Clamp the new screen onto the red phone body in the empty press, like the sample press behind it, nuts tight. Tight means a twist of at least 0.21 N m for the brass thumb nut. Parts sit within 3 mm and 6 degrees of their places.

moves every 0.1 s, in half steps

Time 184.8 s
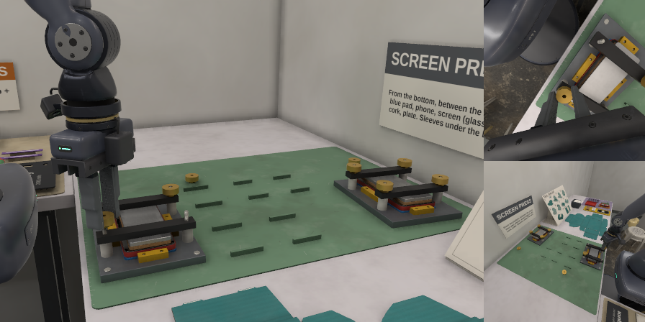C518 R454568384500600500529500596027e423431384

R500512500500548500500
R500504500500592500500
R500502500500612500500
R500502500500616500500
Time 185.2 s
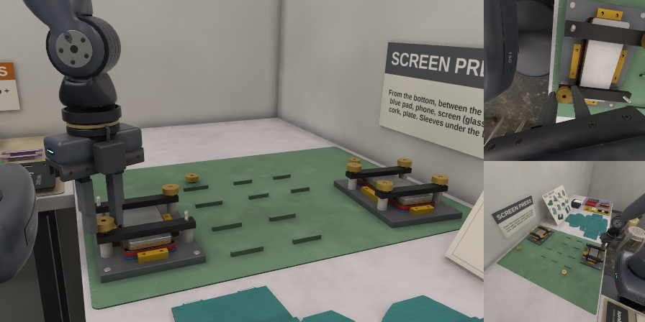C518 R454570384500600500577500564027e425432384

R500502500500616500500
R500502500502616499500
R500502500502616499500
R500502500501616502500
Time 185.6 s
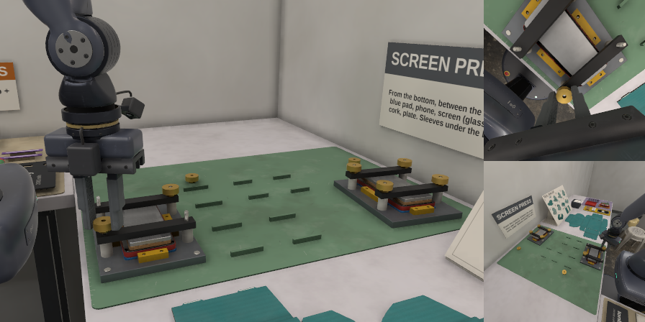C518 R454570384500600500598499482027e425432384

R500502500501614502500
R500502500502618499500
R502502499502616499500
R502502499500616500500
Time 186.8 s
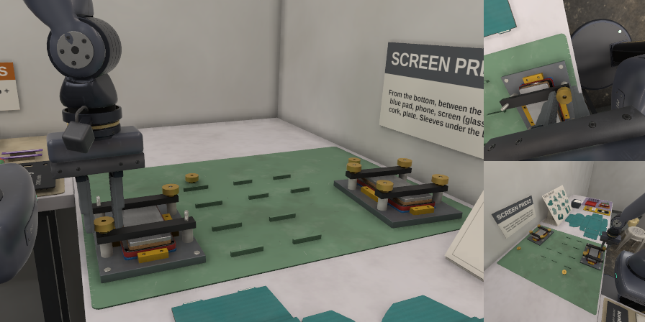C518 R454570384500600500405500468026e426432384

R500500500502618499500
R500502500500616500500
R501502502502616499500
R501502502502614499500
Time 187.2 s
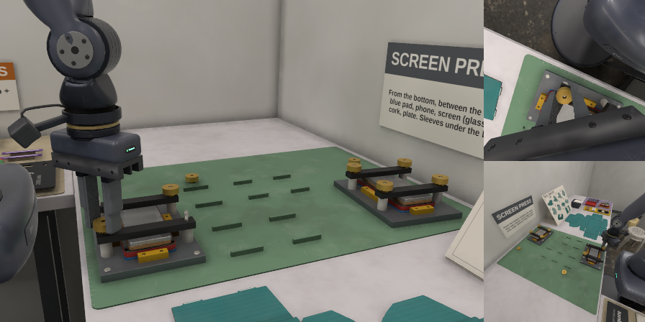C518 R454570384500600500416500554026e426432384

R501502502502614499500
R503502500500600500510
R503502500500518500509
R503502500502430499500
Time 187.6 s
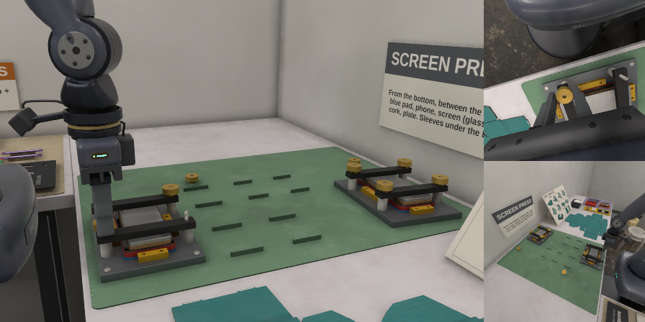C518 R454570384500600500457500590034e426432384

R499500498500390500500
R499498498500384500500
R500498500500386500500
R500500500500386500500
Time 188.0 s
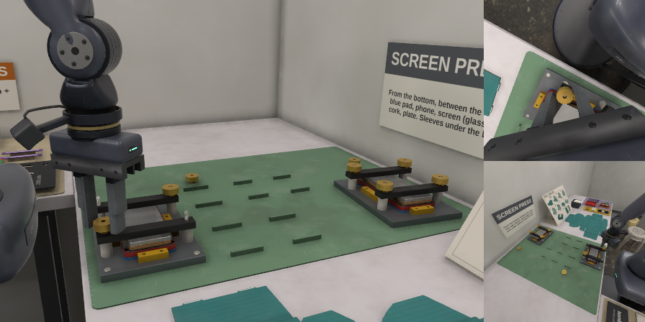C518 R454570384500600500404500528035e426432384

R500500500500382500500
R499500498500384500500
R499500498500382500500
R500500500500384500500
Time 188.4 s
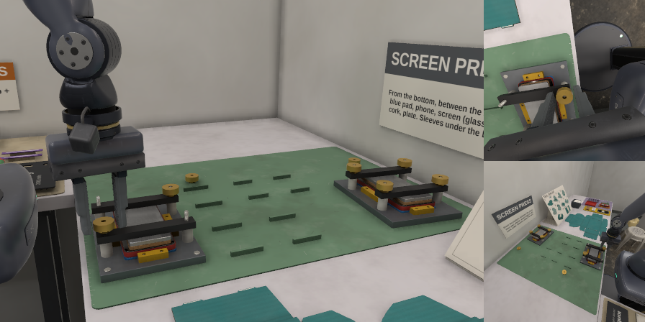C518 R454570384500600500419500442035e426432384

R500500500500384500500
R500500500500384500500
R500500500500386500500
R500500500500386500500
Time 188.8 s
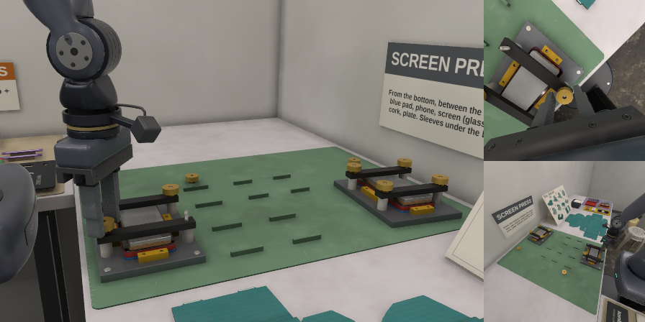C518 R454570384500600500493500400035e426432384

R499500498500384500500
R499498498500382500500
R500498500499382498500
R502500499499384498500
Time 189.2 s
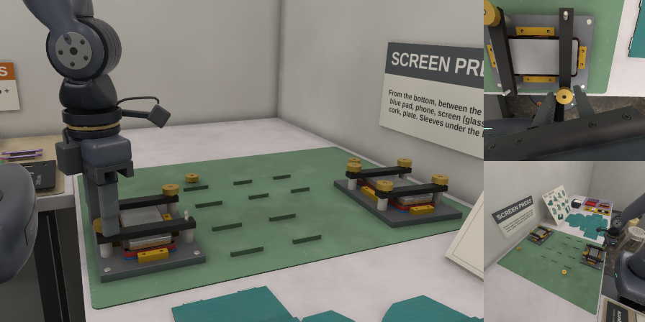C518 R454570384500600500572500431035e426432384

R500500500498382501500
R500500500498384501500
R500500500500384500500
R499500498500384500500
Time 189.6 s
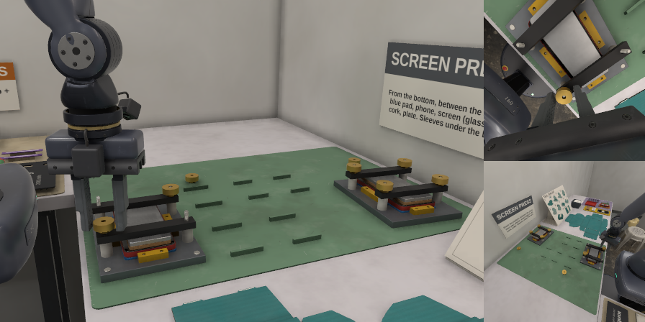C518 R454570384500600500599500512035e426432384

R499500498500382500500
R500500500500384500500
R500500500500384500500
R500500500500400500489
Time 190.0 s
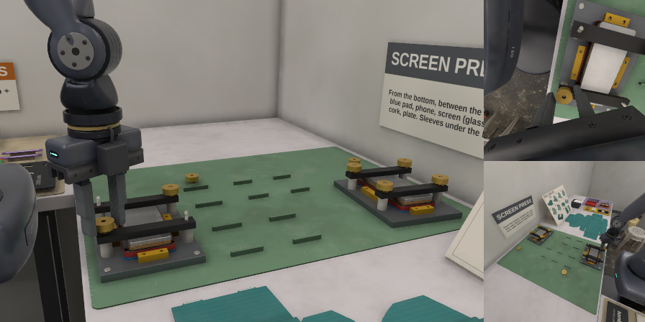C518 R454570384500600500553500585035e426432384

R499500498500482500500
R500500497500568500500
R500500500500608500500
R500500500502618499500
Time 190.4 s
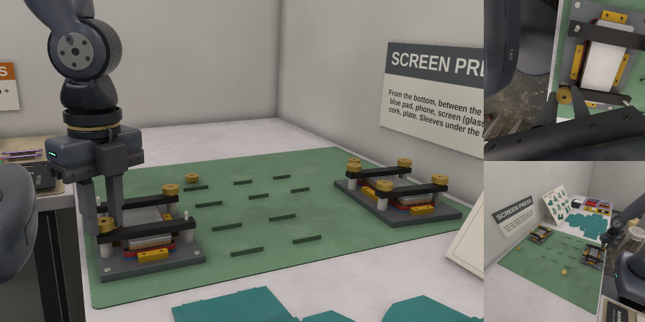C518 R454570384500600500574500568026e426432384

R500500500502618499497
R500500500500618500500
R500500500500616500500
R500500500500616500500
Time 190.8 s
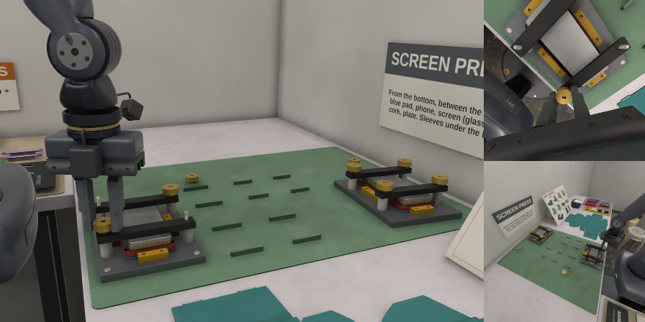C518 R454570384500600500599500485026e426432384

R500500500500616500500
R502500499502616499500
R502500499502616499500
R502500499500618500500
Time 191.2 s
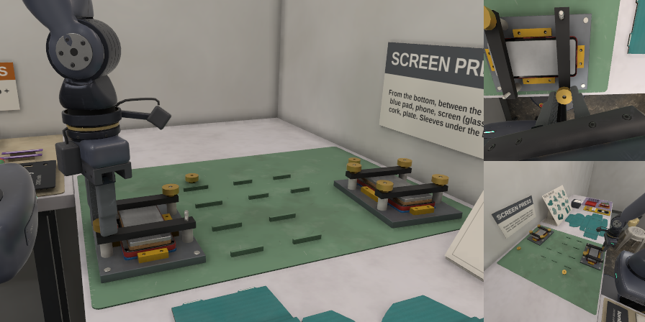C518 R454570384500600500551500414026e426432384

R502500499500618500500
R502500499502616499500
R502500499502616499500
R502500499500616500500
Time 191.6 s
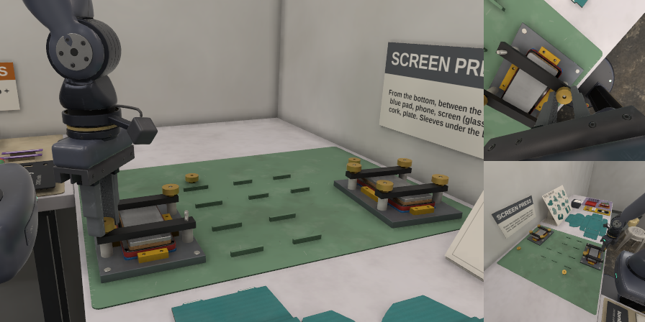C518 R454570384500600500465500406026e426432384

R502500499500616500500
R502500499502616499500
R502500499502616499500
R502500499500616500500
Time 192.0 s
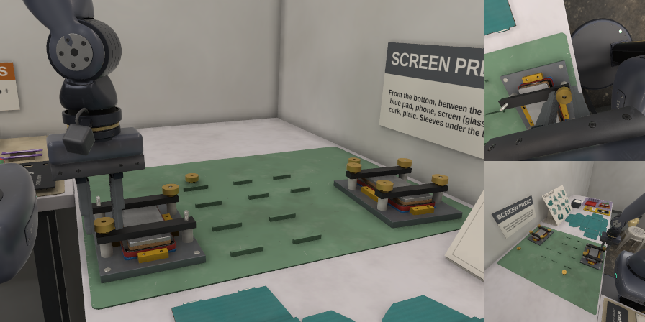C518 R454570384500600500405500467026e426432384

R502500499500616500500
R502500499500616500500
R502500499500616500500
R502500499500616500500
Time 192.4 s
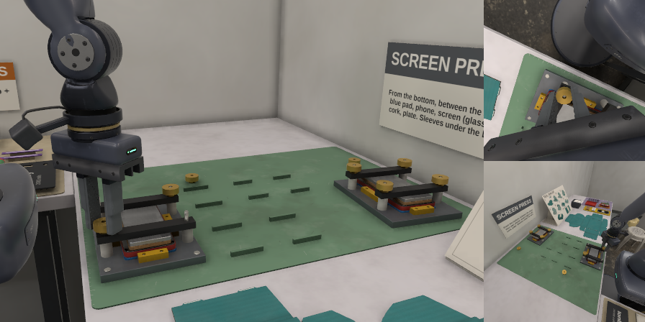C518 R454570384500600500415500552026e427432384

R502500499500616500500
R502500499500608500500
R502500499500568500500
hold
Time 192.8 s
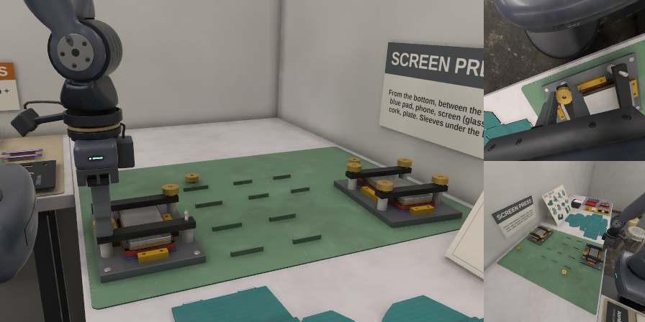C518 R454571384500600500472500596026e427432384

hold
hold
R502500499499450498508
R502500499499402498500
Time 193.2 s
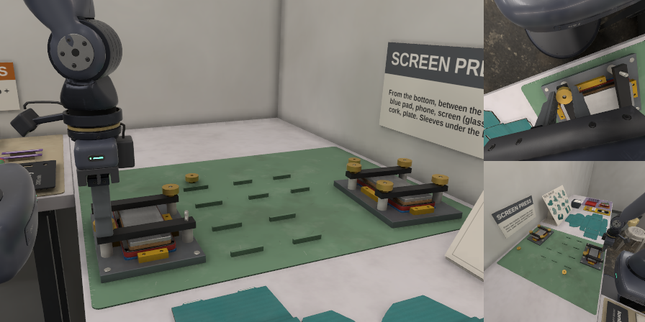C518 R454571384500600500459500591031e427432384

R499500498500386500500
R499500498500384500500
R500500500500384500500
R500498500500384500500
